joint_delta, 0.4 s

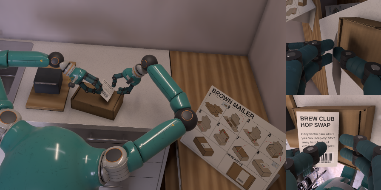R joints 119 68 -66 95 125 -75 144, 515 -63 1044, -3 58 -82, 4 -82 -58, 18, tips 0 -18 145, 12 17 146, -12 17 147. L joints 115 80 -73 119 -46 36 144, 455 8 1045, 6 -86 -51, -3 51 -86, 0, tips 0 7 145, 12 -7 146, -12 -6 146. Torso joints 381. Base. Camera -697 -504 2246, 70 18 -69, 34 -94 9

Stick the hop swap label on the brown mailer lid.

R536423474484473536559499t500500500i500501500m500500500 L505507469517458514520500t500495497i500505498m500505498 T499 B500500500
